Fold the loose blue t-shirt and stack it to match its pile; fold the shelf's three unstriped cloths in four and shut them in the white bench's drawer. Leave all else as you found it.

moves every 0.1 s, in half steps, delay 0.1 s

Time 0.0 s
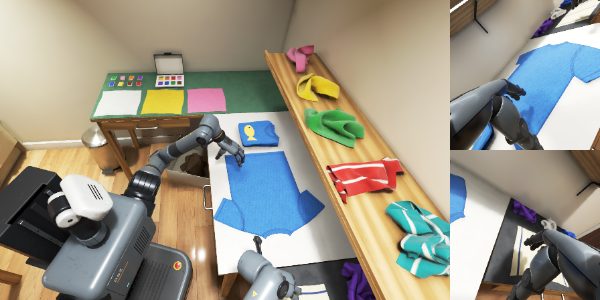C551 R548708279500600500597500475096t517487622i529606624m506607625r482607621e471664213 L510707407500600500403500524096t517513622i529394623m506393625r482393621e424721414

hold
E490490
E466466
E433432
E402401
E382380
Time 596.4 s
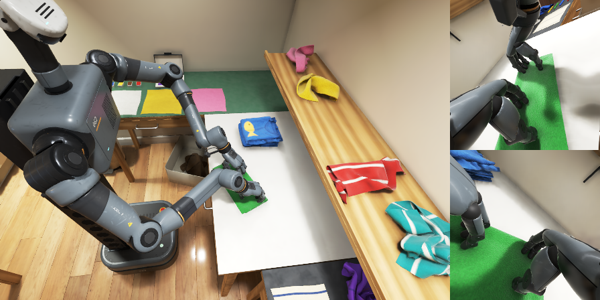C551 R535722368500600499597500524050t517513624i527580625m506580624r484580621e443666305 L515721399500600500410500544049t517486624i527420625m506420624r484420621e439639474

R519502510500474500500 L491506493500476500500
R521502511502474500500t500501499 L491504491500474500500t500501500
R519504512502474500500 L491504491500474502500
R516504514500474500500t500501500i500501500 L489506489500474502500
R512502516500474500500 L487506488502474500500
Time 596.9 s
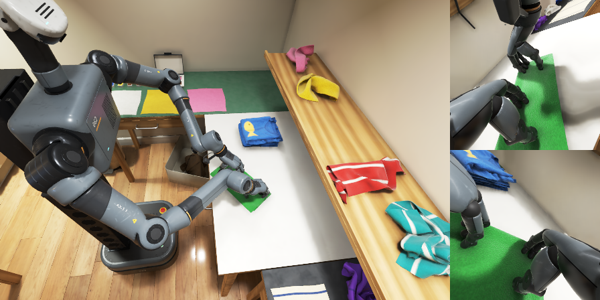C551 R540722372500600500588500548050t517514623i527580625m506580624r484580621e449661306 L513722396500600499402500521050t517486624i527420625m506420624r484420621e436646471

R508502515500474500500 L487504488502474500500i500500499m500501501
R502504516500474500500m500502501 L486504486500472502500
R498502516500474502500 L482504486500472500500t501501500
R496502516500474502500 L478504485500474500500
R494504515500474500500 L478504485500474502500
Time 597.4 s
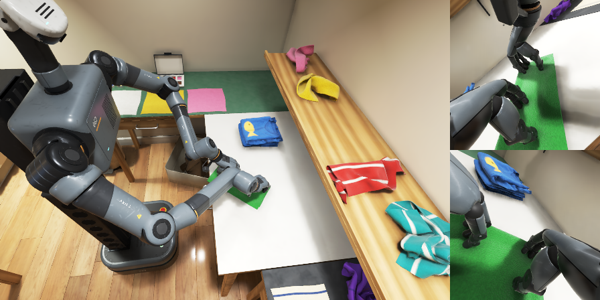C551 R540722376500600499573500568050t517514623i527581625m506581625r484580621e453657307 L508722393501600500400501496050t517486623i527420624m506420625r484420621e435652467

R494504517500474500500 L478504483500474502500
R494502517500474502500i500500501 L480504485500474500500t500501500m500500499
R492504517502474502500 L482504486500476500500
R494504517502476500500i500499500m500501500 L484504486500476502500
R494502517500476500500m500500501 L488504486500476502500
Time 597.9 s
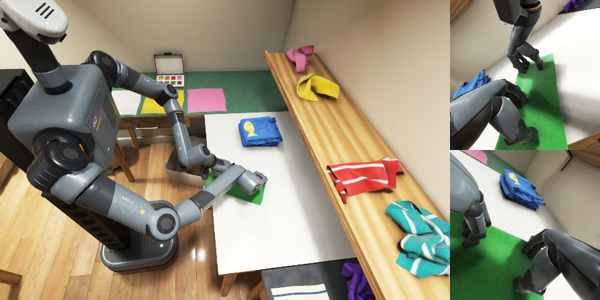C551 R539722380501600500555500583049t517514623i527580625m506581625r484580621e457653309 L503722389500600499404500472050t517487623i527420624m506420624r484420621e433658460

R494502517498476502500m500499500 L490504487502476500500
R496504518500478502500m500499500 L492504487502478500500
R496504516500480502500t500499500m500501500 L494504487500480500500i500501500m500501500
R494502515500480500500i500501500 L494504487500480500500i500501501
R494502515500482500500 L495504489500480500500
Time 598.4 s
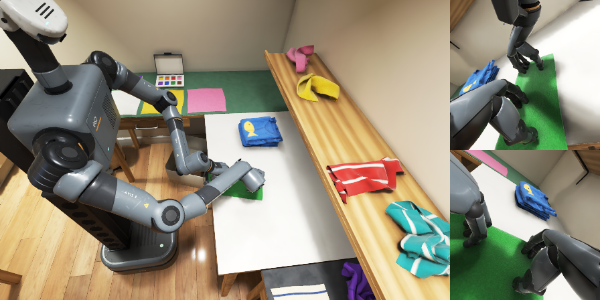C551 R537722384501600500537500593049t517513623i526579625m506580625r484580621e460651313 L501722386501600500412500453050t517487623i527420624m506420624r484420621e433661453

R496502514500482502500 L495504489500482502500
R496504514500484502500 L497504490500484502500
R498504512500486500500i500501500 L499504490500486500500m500501501
R496502512500486500500 L499504492500488500500
Rt500501500 L499504494500492500500t500500501
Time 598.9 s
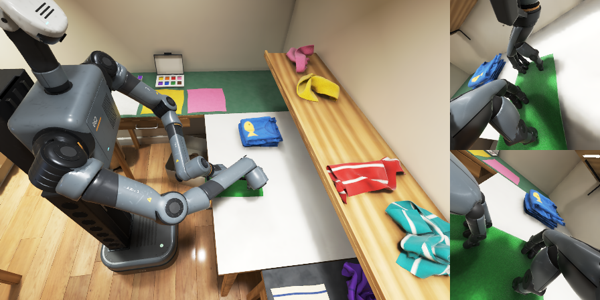C551 R537722387501600500522500597050t517513623i527580625m506580625r484580621e462649319 L501722384501600500419500441050t517487623i527420625m506420625r484420621e433663446

hold
Rm500502500
R500504502i500501500
Rt501501500 Li500500499m500500499
Lt500500499
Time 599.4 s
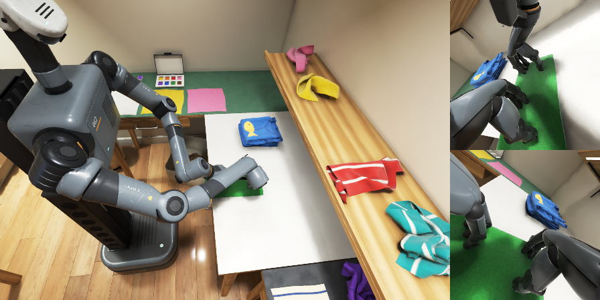C551 R536722388500600500521500598050t517513623i527580625m506580624r484580621e462649319 L501722383501600500420501440049t517486624i527420625m506420625r484420621e433663446

R500500500i500502500m500501500 L500500500
R500494500 L498494500
R500490498t500500501 L498490500t501501500
R500486498 L500486500
R500486498t500499500i500499500m500499500 L500484500
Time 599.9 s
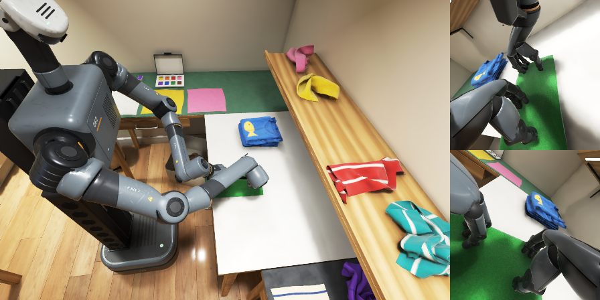C551 R536720388500600500521500598051t517514624i527581625m506581624r484580621e462649318 L500720383500600500420500440050t517487624i527420624m506420624r484420621e433663446

R500484498 L498484500
R500484498502502500500t500500499 L496486499t499500500
R499484494504504499500 L494488499501502496500
R495486489508510497500 L492490501501508490500
R492484483514518498500 L489490505502512486500
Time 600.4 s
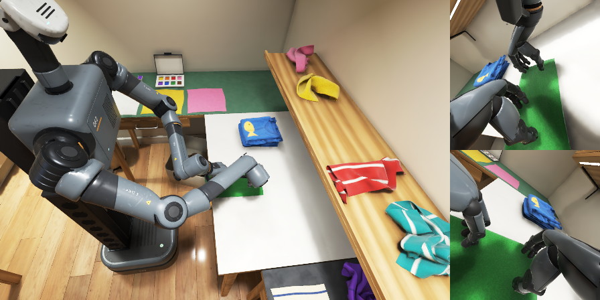C551 R536716386501600503525497597050t517514623i527580625m506580624r484580621e460649312 L499716383504600500419503442050t517487624i527420624m506420624r484420621e433663448

R487484474516520498500 L487490510502514484500
R480482469517520496500 L482492514502516484500
R472482464519522496500 L480492518502516484500
R467484459519524496500 L479490520502516482500e490490547
R463484455519524496500 L477492523502516482500
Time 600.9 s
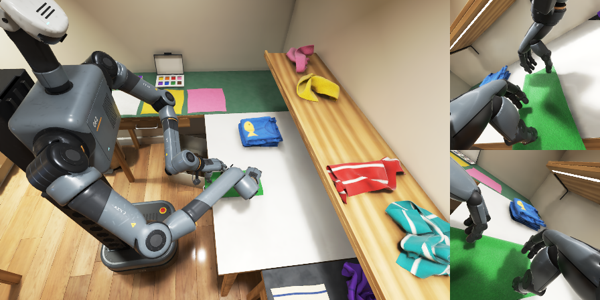C551 R530711378507598519545480587050t517513623i527580625m506580624r484580621e448655294 L495713387520598501413518455050t516487624i527420624m506420624r484420621e429662460

R457484454519522496500 L475492523502516482500
R453488456519524496500 L473494523502516482500
R451490459521524495500 L473496523502516482500
R450492467521524495500 L473498519503518480500
R451496474521524497500 L476500517503518480500
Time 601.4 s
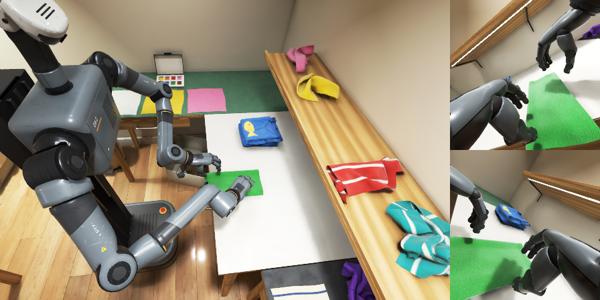C551 R518707367517593534561463570050t517513623i527580625m506580624r484580621e426661279 L489711393538593499412536470050t516487624i527420624m506420624r484420621e424659472

R448502483519522492500 L476502513501518480500
R442508493516520486500 L475504509499518480500e489486527
R432514497516520484500 L473508507499518478500
R425520500514520482500 L473512505499518476500
R423526504514518482500 L473516505497518477500
